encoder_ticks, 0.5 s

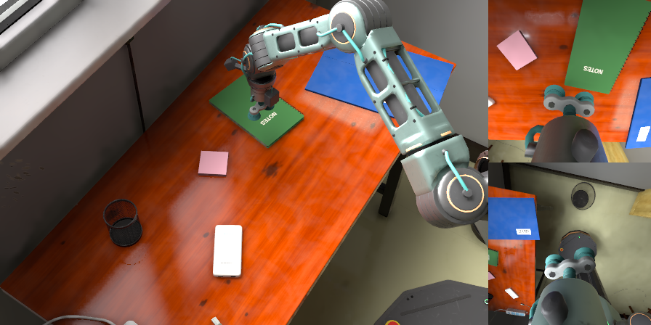R joints 158 26 41 109 62 -51 4, 459 -233 414, 1 1 -100, -41 -91 -1, 40. L joints 116 8 -29 80 -28 -35 24, 586 446 118, -1 0 -100, 47 -88 0, 40. Torso joints 669. Camera -454 756 1414, 56 -14 -81, -26 -96 -1
3841,2349,2516,3294,2751,1472,2095,40,3373,2143,1717,2961,1735,1646,2318,40,669

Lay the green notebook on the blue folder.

3846,2353,2508,3295,2755,1472,2087,40,3200,2193,1849,2649,1801,1516,2466,40,669
